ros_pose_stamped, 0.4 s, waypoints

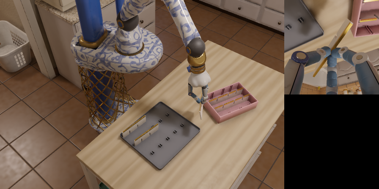R 531 -259 150, 27 -16 -95, 94 24 23, 0, tips 0 -10 147, 6 4 145, -6 4 146. Base. Camera 641 -1093 1085, -29 61 -74, 91 40 -2
pose: {position: {x: 0.5306, y: -0.2593, z: 0.1504}, orientation: {x: 0.616, y: 0.772, z: 0.022, w: 0.155}}
gripper: {position: 0.0001}
thumb: {thumb_x: 0.0000, thumb_y: -0.0103, thumb_z: 0.1465}
index: {index_x: 0.0055, index_y: 0.0042, index_z: 0.1453}
middle: {middle_x: -0.0055, middle_y: 0.0041, middle_z: 0.1459}
base: {forward: 0.0000, left: 0.0000, turn_left: 0.000}

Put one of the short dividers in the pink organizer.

pose: {position: {x: 0.6113, y: -0.1424, z: 0.1450}, orientation: {x: 0.433, y: 0.897, z: 0.010, w: 0.091}}
gripper: {position: 0.0073}
thumb: {thumb_x: 0.0000, thumb_y: 0.0066, thumb_z: 0.1365}
index: {index_x: -0.0120, index_y: -0.0073, index_z: 0.1323}
middle: {middle_x: 0.0125, middle_y: -0.0069, middle_z: 0.1319}
base: {forward: 0.0001, left: 0.0002, turn_left: 0.000}
